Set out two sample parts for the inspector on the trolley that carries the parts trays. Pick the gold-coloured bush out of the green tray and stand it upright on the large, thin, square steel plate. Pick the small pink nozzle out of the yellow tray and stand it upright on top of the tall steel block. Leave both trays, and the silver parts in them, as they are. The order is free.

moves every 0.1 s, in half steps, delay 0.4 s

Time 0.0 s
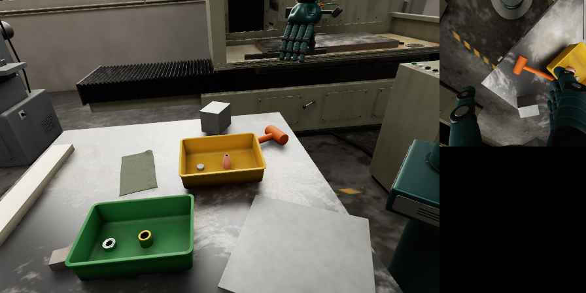C531 R567545478500600500434500425126t500424645i535574647m512574647r488574647l465574647

hold
R489504488t500503500i500496500m500496500r500496500l500496500
R470512468t500507500i500493500m500493500r500493500l500493500
R448520447499498502500t500510500i500491500m500491500r500491500l500491500
R434526432499498504500t500510499i500490499m500490499r500490499l500490499
R426530424499498506500t500509499i500490499m500490499r500490499l500490499
R420532419499498506500t500508500i500490500m500490500r500490500l500490500
R420530419498498507500t500507499i500490500m500490500r500490500l500490500
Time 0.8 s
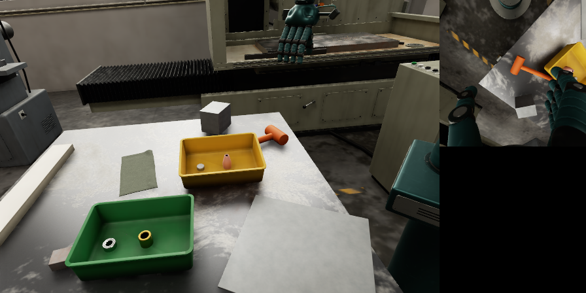C531 R562547473500600500435500424117t500431645i535566647m512566647r488566647l465566647

R420530419498498507500t500507499i500489500m500489500r500489500l500489500
R422530418498496507500t500507499i500489500m500489500r500489500l500489500
R420532419498496507500t500508500i500489500m500489500r500489500l500489500
R420532419498498509500t500509500i500495500m500495500r500495500l500495500
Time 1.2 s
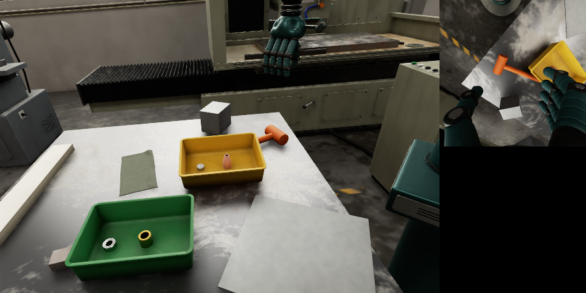C531 R546553457496600499436497424095t500440645i535553647m512553647r488553647l465553647

R420532419498498509500t500510500i500495500m500495500r500495500l500495500
R422530418498496509500t500511500
R420532419498496507500t500501500i500499500m500499500r500499500l500499500
R422530418500496508500t500506500i500497500m500497500r500497500l500497500
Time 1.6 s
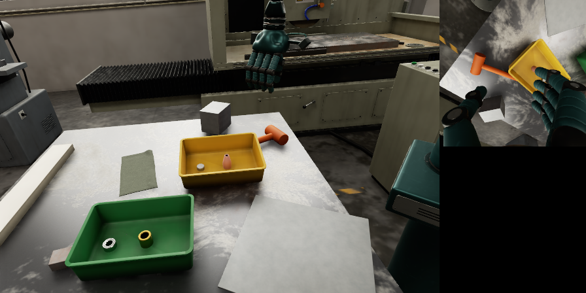C531 R530560440492600498437494422076t500447645i535541646m512541646r488541646l465541646

R423532420500498508500t500501500i500499500m500499500r500499500l500499500
R423530420498498509500t500504500
R421532421498496509500t500505500
R420532419498496509500
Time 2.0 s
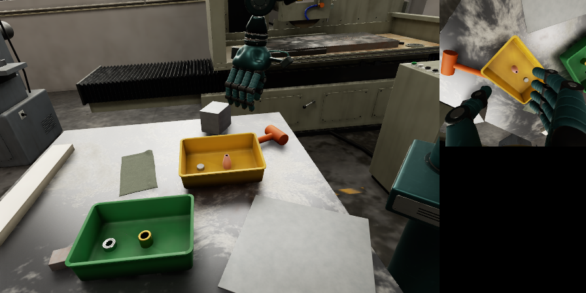C531 R513566423487599498440490421067t500453645i535539647m512539647r488539647l465539647

R420532419498496507500t500505500i500498500m500498500r500498500l500498500
R420530419498498509500t500512499i500495500m500495500r500495500l500495500
R422532418498498509500t500501500i500499500m500499500r500499500l500499500
R422532418498498509500i500501500m500501500r500501500l500501500
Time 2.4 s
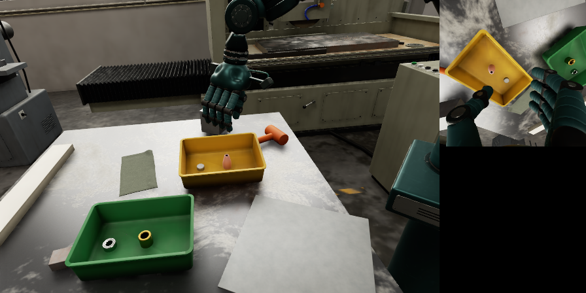C531 R497573407482598497442487420063t500457645i535538647m512538647r488538647l465538647

R421532421498496507500
R420530419498496507500i500502500m500502500r500502500l500502500
R421532421499498506500
R422534418499498506500
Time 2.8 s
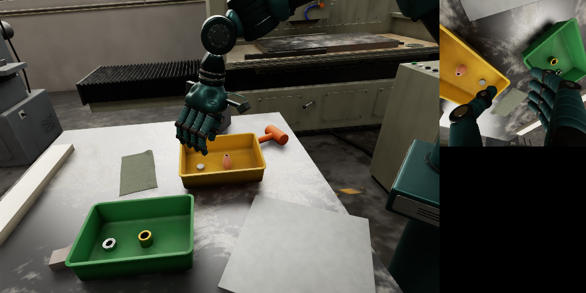C531 R481579390478597495444483419056t500462645i535536647m512536647r488536647l465536647

R423538420499498506500
R427550429498498507500
R436570440498498507500
R453580460
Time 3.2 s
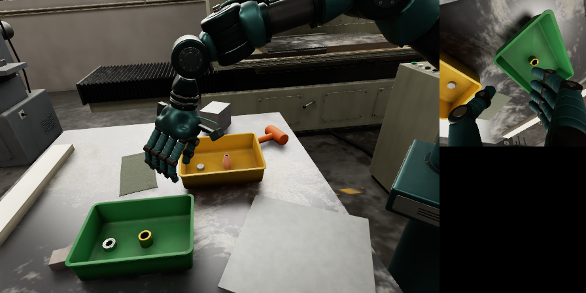C531 R463586372474596494446480418059t500460645i535538647m512538647r488538647l465538647

R472578478
R486554493
R495526497
hold
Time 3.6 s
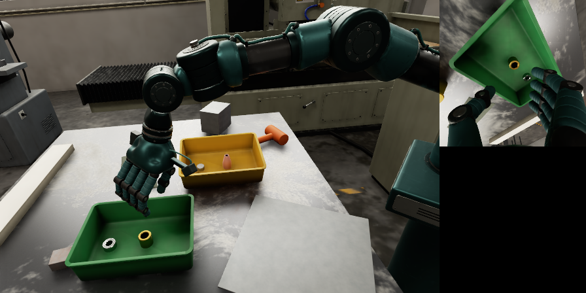C531 R452598362471596493448478418060t500460645i535538647m512538647r488538647l465538647

hold
R500502500t500501500
R497516497t500504500i500496500m500496500r500496500l500496500
R495532495t500505500i500495500m500495500r500495500l500495500
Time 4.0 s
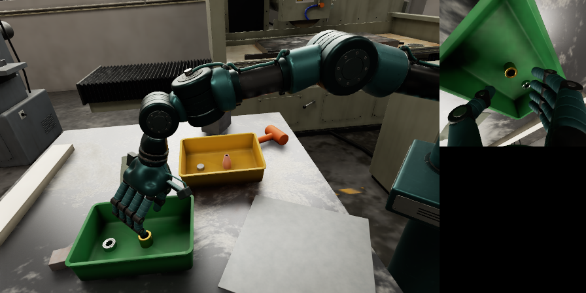C531 R450605361471595493448478418060t500460645i535538647m512538647r488538647l465538647

R492550494t500505500i500495500m500495500r500495500l500495500
R490558494t500505500i500495500m500495500r500495500l500495500
R490556494t500505500i500495500m500495500r500495500l500495500
R493546498t500505500i500495500m500495500r500495500l500495500
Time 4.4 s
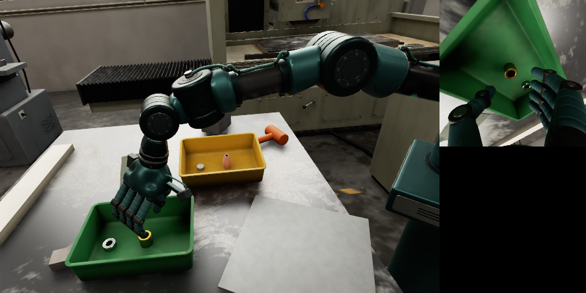C531 R449608360471595493448478418055t500462645i535535647m512535647r488535647l465535647

R496534499t500506499i500498500m500498500r500498500l500498500
R498524500t500502500i500499500m500499500r500499500l500499500
R498512500t500504499i500499500m500499500r500499500l500499500
Rt500501500
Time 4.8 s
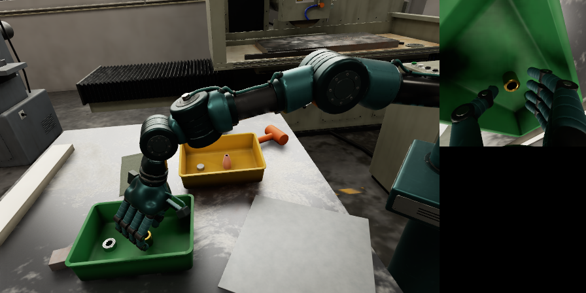C531 R448619359471595493448478418045t500467645i535530647m512530647r488530647l465530647

hold
hold
Rt500503500i500497500m500497500r500497500l500497500
R500500502t500507500i500493500m500493500r500493500l500493500
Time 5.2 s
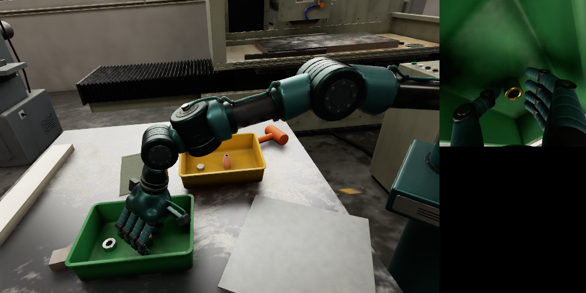C531 R447622359471595493448477418040t500470644i535528647m512528647r488528647l465528647

Rt500510500i500490500m500490500r500490500l500490500
R500500502t500512500i500489500m500489500r500489500l500489500
R502502501t500504498i500499499m500499499r500499499l500499499
R503502503t500509496i500500498m500499498r500498498l500500498
Rt500515493i500498498m500495497r500494497l500498498
Rt500515494r500492498
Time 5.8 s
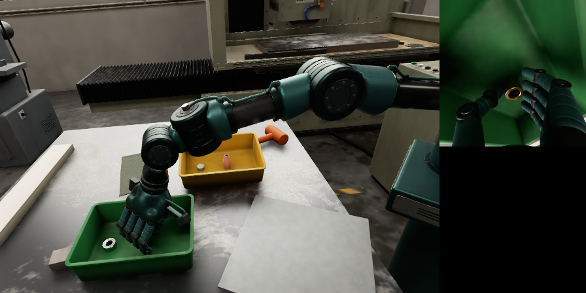C531 R447622360471595493448477418026t500477645i535519647m512520647r488521647l465519647

Rt500516494i500495499m500491498r500489497l500495499
Rm500490498
Rm500489498r500488497
R502484500i500498500m500488497r500487497l500498500
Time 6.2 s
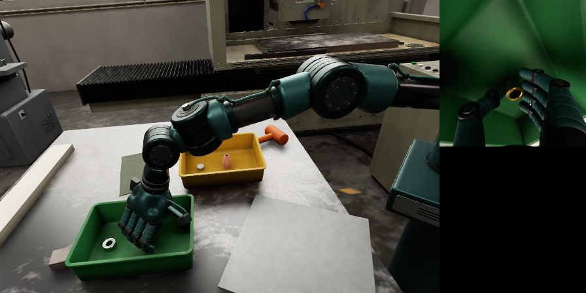C531 R448622360471595493448477418024t500480643i535517645m512522646r488522646l465517645

R504460501
R513432501
R523412502t500517494i500498500m500487496r500486496l500498500
R543406500
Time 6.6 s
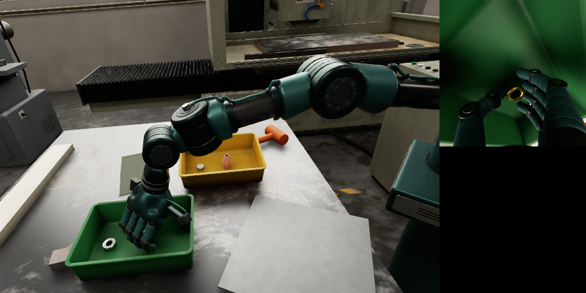C531 R448622360471595493448478418023t500481643i535513644m512522647r488522647l465513644

R565416498
R587440495t500518493i500499500m500486496r500485496l500499500
R602464495
R610488494
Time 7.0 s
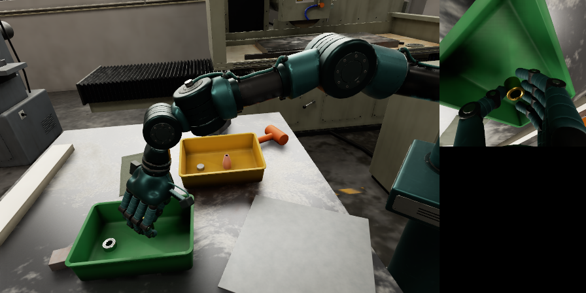C531 R453606360470595492448477418023t500481643i535512644m512522647r488522647l465512644

R612504493
R611512491
R611512491
R612512493
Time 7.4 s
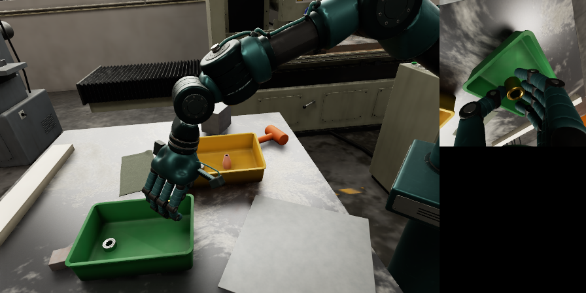C531 R472598359470595492448477418023t500481643i535511644m512522647r488522647l465511644

R610512494
R609514492
R609512492
R609514492
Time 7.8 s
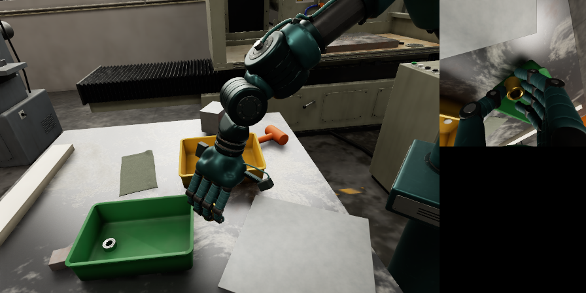C531 R495600357470595492448477418023t500481643i535511644m512522647r488522647l465511644

R607518492
R595538493
R572562492
R546576493
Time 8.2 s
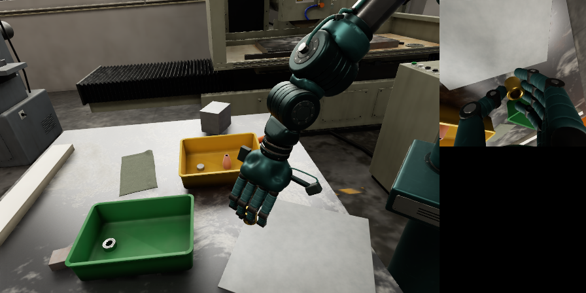C531 R517603356470595493448477418023t500481643i535511644m512522647r488522647l465511644

R517568496
R502552500
R498534500
R500516500i500499500r500484495l500499500
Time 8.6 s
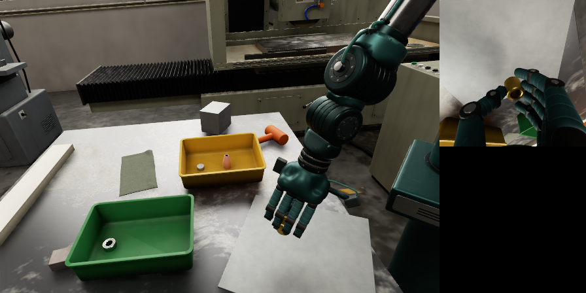C531 R532614354470595493448477418023t500481643i535511644m512522647r488522647l465511644

R500506500
hold
hold
R500502500t500509497m500493498r500492498
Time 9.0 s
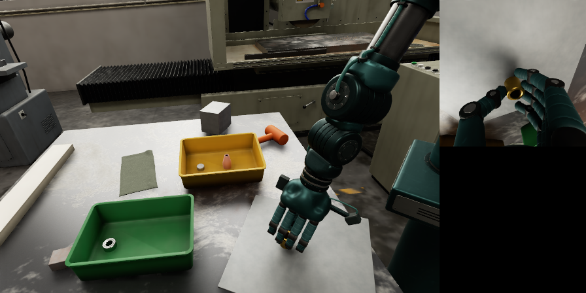C531 R533622354471595493448478418023t500481643i535510644m512522647r488522647l465510644

Rt500501500m500499500r500499500
R500502498t500499500i500501500m500501500r500501500l500501500
Ri500502500l500502500
Rt500499500m500501500r500501500
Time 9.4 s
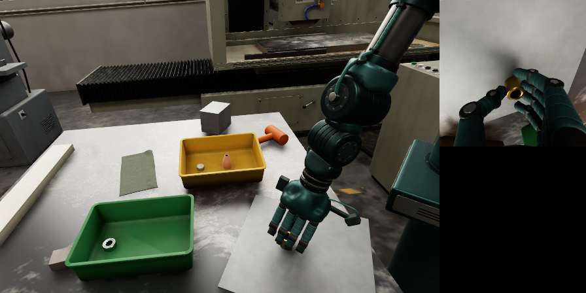C531 R533622354471595492448477418023t500481643i535510644m512522647r488522647l465510644

R498500499i500502500m500501500r500501500l500502500
Rt500495500i500506501m500505500r500505500l500506501
Rt500490500i500513502m500507500r500506499l500513502
Ri500513502m500505500r500503499l500513502
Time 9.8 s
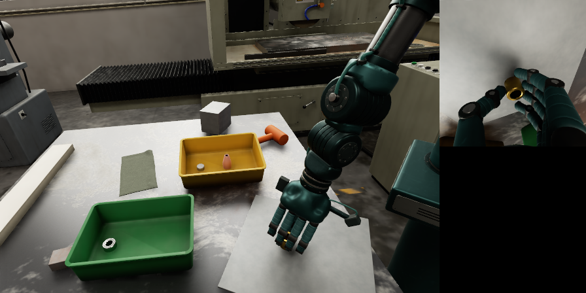C531 R533622354471595493448477418027t500479644i535511644m512523647r488524648l465511644

Rt500495500i500510501m500501499r500500499l500510501
Rm500498499
R502486500
R504462501m500499500
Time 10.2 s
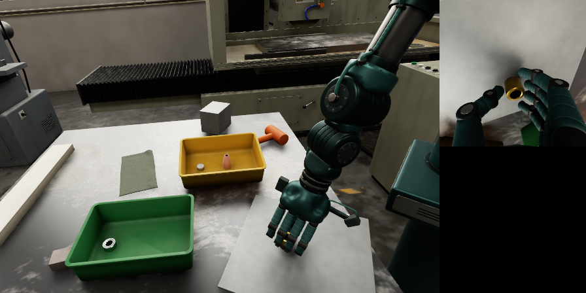C531 R532622353471595493448478418038t500472644i535522646m512529647r488529647l465522646

R505436511502502500500
R500420527502506500500
R489420548502510500500t500496500i500505500m500504500r500503500l500505500
R475440572504514499500t500492500i500508500m500507500r500507500l500508500
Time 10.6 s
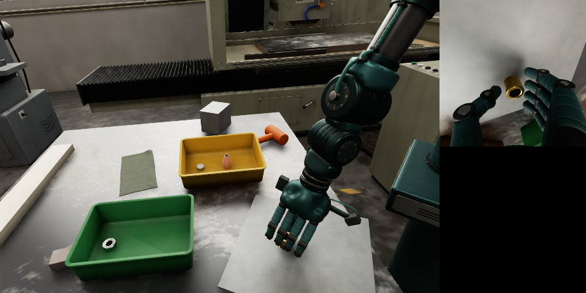C531 R533619353471595492448477418039t500471644i535527646m512528646r488528647l465527646

R462462590503518497500t500490500i500510500m500510500r500510500l500510500
R458476597503520497500
R458482597503522497500r500504500
R458484597506522499500
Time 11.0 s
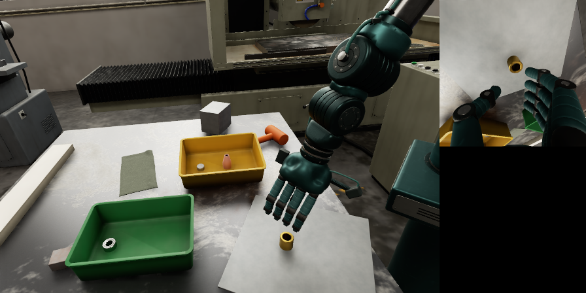C531 R531604363470595496443479421044t500468644i535531646m512531646r488531647l465531646

R457482599506524499500
R457482599506524499500
R457484599504522499500
R457484599504522499500
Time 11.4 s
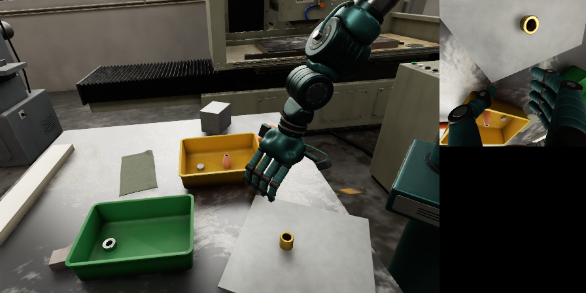C531 R522600383472596503431482430058t500461644i535537646m512538646r488537647l465537646

R458482599506522499500
R457482599505520497500
R458492597504518499500
R459506593504514499500
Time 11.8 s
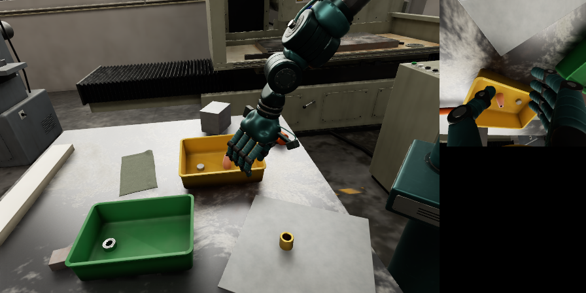C531 R514596403474596509421484441059t500461644i535537646m512538646r488537647l465537646

R465526575502510500500
R477544547
R489542523
R496524507
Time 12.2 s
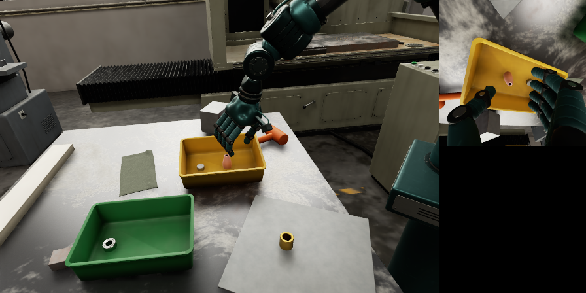C531 R505595423477596515413487452059t500461644i535537646m512538646r488537647l465537646

R500506500
hold
hold
R496516501502500500500t500502500i500499500m500498500r500498500l500499500
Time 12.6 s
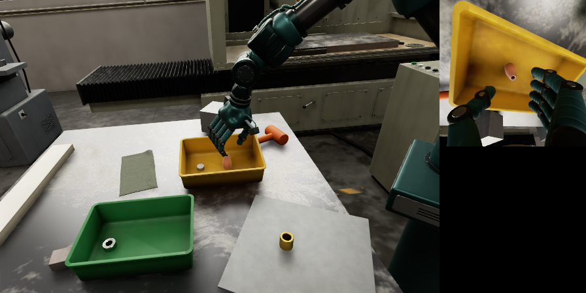C531 R502602430478596516412488453059t500461644i535537646m512538646r488537647l465537646

R492534502t500505500i500495500m500495500r500495500l500495500
R491552504502500500500
R491558506502500501500t500505500i500495500m500495500r500495500l500495500
R494556508t500505500i500495500m500495500r500495500l500495500
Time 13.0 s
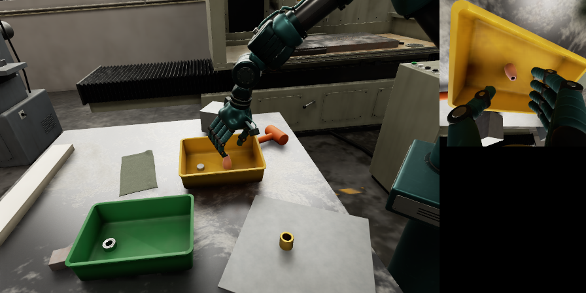C531 R502603430478596516413488453059t500461644i535537646m512538646r488537647l465537646

R495548505t500505500i500495500m500495500r500495500
R497536505t500501500i500500501m500500501r500499500l500500501
R497524503t500506499i500498500m500498500r500498500l500498500
R499510502t500501500i500499500l500499500
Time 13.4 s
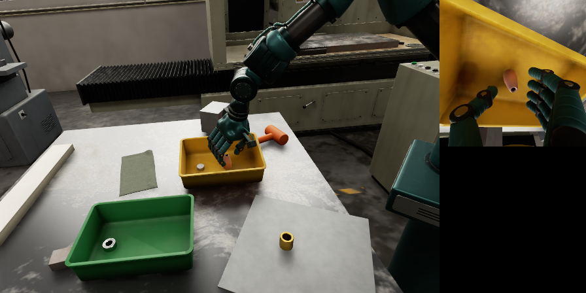C531 R500615431478596518413488453047t500466644i535531646m512531647r488531647l465531646

Rt500502500
Rt500507499i500497499m500496499r500497499l500497499
Rt500501500i500499500m500499500r500499500l500499500
Rt500505500i500498500m500498500r500498500l500498500
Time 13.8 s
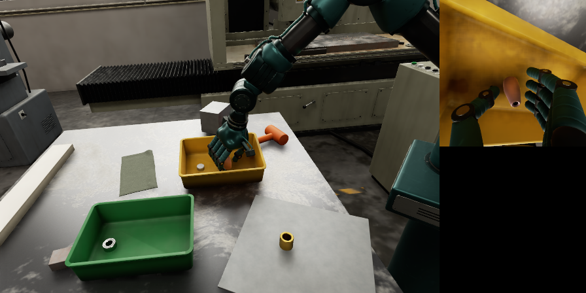C531 R499619431478596518413488453042t500469644i535529647m512529647r488529647l465530647

Rt500501500i500498500m500498500r500498500l500498500
R500502502t500504500i500494500m500494500r500494500l500494500
R502502501t500507500i500491500m500491500r500491500l500492500
R503500503t500510500i500489500m500489500r500489500l500489500
Rt500501500i500499500m500499500r500499500l500499500
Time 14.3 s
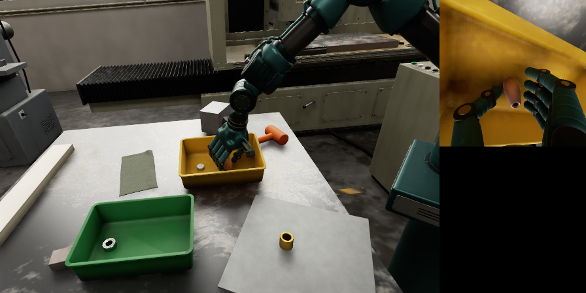C531 R500619431477596518413488453035t500473644i535527646m512526646r488526646l465527646

R501500504t500508498i500499499m500498499r500499499l500499499
Rt500516494i500497498m500495497r500495497l500497498
Rt500520492i500494498m500492497r500492497l500494498
Rt500517493m500491497
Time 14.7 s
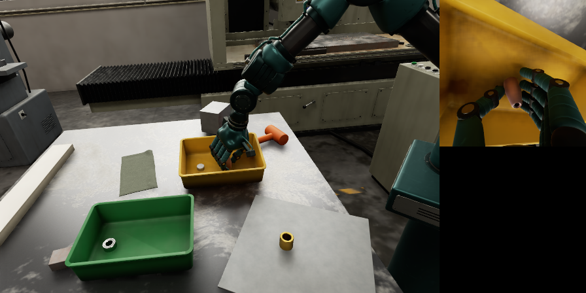C531 R500619432477596518413488453024t500477644i535518646m512519647r488519647l465519646

Rt500516493i500495499m500487496r500488497l500495499
Rt500515494
R502496500m500486496r500487496
R503474495t500516494r500486496
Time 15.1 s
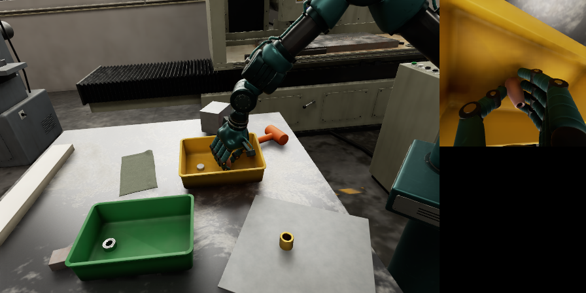C531 R500619432477596518413488453021t500482642i535514644m512521646r488521646l465515644

R505448495
R504420501500502500500
R506406517
R501410545498504499500
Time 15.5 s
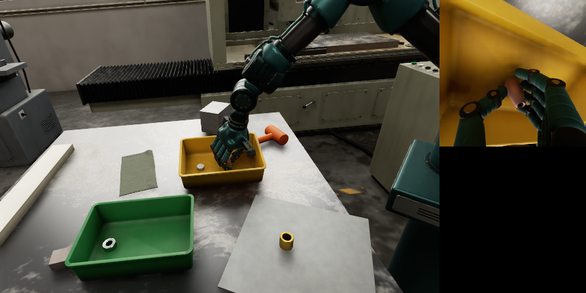C531 R500618432477596518413488453020t500482643i535511644m512521647r488520647l465512644

R497424571496504499500
R490448593494504499500
R488468602494504501500
R488478610496504499500
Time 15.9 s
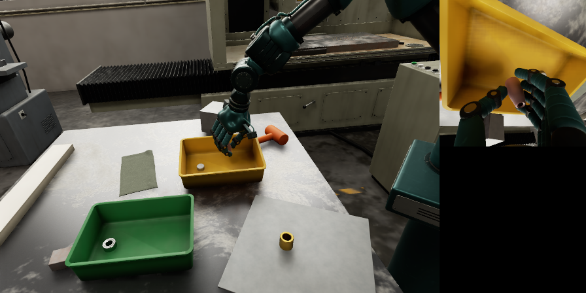C531 R501601435478596517412488454020t500482643i535511644m512521647r488520647l465512644

R488480608496504499500
R486480609496506501500
R488482608494506501500
R488480610494506501500
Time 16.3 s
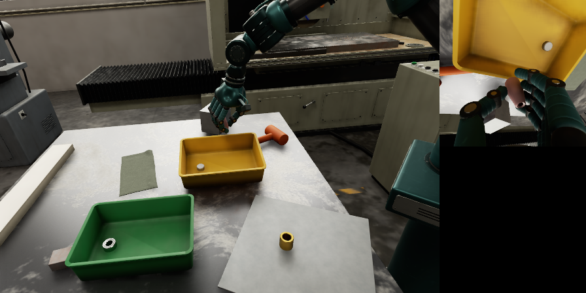C531 R499592455478597514411486457020t500482643i535511644m512521647r488520647l465512644

R488480610496504501500
R486480609496504501500
R486480609496506501500
R486484611496506501500
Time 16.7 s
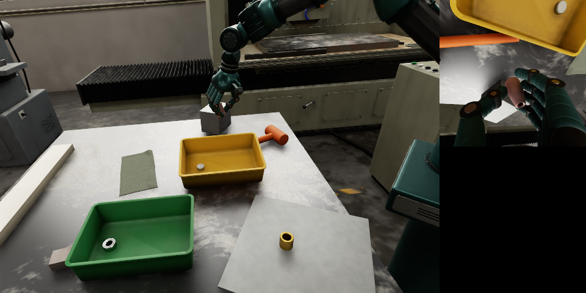C531 R497588478479597511409485462020t500482643i535511644m512521647r488520647l465512644

R485492607496504501500i500499500m500485495r500485495l500499500
R486524594496502501500
R487554571498502500500
R488568542
